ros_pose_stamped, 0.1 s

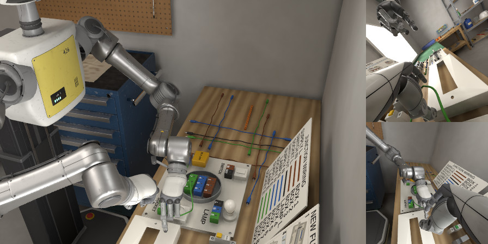R 529 -288 241, -30 19 -93, 54 84 0, 14, tips 15 29 134, 17 72 136, 7 47 81, -11 43 71. L 571 -186 68, 7 -34 -94, -20 92 -34, 47, tips 12 -8 134, 16 -94 135, 7 -47 80, -11 -43 72. Base. Camera 912 -895 966, -30 77 -56, 94 35 -3
right_pose: {position: {x: 0.5285, y: -0.2877, z: 0.2406}, orientation: {x: -0.277, y: -0.944, z: -0.052, w: 0.173}}
right_gripper: {position: 0.0139}
right_thumb: {thumb_x: 0.0150, thumb_y: 0.0294, thumb_z: 0.1345}
right_index: {index_x: 0.0166, index_y: 0.0718, index_z: 0.1359}
right_middle: {middle_x: 0.0071, middle_y: 0.0473, middle_z: 0.0805}
right_ring: {ring_x: -0.0109, ring_y: 0.0434, ring_z: 0.0713}
left_pose: {position: {x: 0.5706, y: -0.1864, z: 0.0685}, orientation: {x: -0.107, y: 0.979, z: -0.173, w: 0.018}}
left_gripper: {position: 0.0468}
left_thumb: {thumb_x: 0.0116, thumb_y: -0.0076, thumb_z: 0.1337}
left_index: {index_x: 0.0164, index_y: -0.0942, index_z: 0.1349}
left_middle: {middle_x: 0.0067, middle_y: -0.0471, middle_z: 0.0804}
left_ring: {ring_x: -0.0106, ring_y: -0.0430, ring_z: 0.0715}
base: {forward: 0.0000, left: 0.0000, turn_left: 0.000}

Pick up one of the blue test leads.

right_gripper: {position: 0.0141}
right_thumb: {thumb_x: 0.0150, thumb_y: 0.0295, thumb_z: 0.1345}
right_index: {index_x: 0.0162, index_y: 0.0722, index_z: 0.1359}
right_middle: {middle_x: 0.0070, middle_y: 0.0474, middle_z: 0.0801}
right_ring: {ring_x: -0.0109, ring_y: 0.0434, ring_z: 0.0706}
left_pose: {position: {x: 0.5698, y: -0.1852, z: 0.0704}, orientation: {x: -0.107, y: 0.979, z: -0.173, w: 0.018}}
left_gripper: {position: 0.0469}
left_thumb: {thumb_x: 0.0119, thumb_y: -0.0080, thumb_z: 0.1338}
left_index: {index_x: 0.0164, index_y: -0.0940, index_z: 0.1348}
left_middle: {middle_x: 0.0067, middle_y: -0.0473, middle_z: 0.0807}
left_ring: {ring_x: -0.0111, ring_y: -0.0429, ring_z: 0.0711}
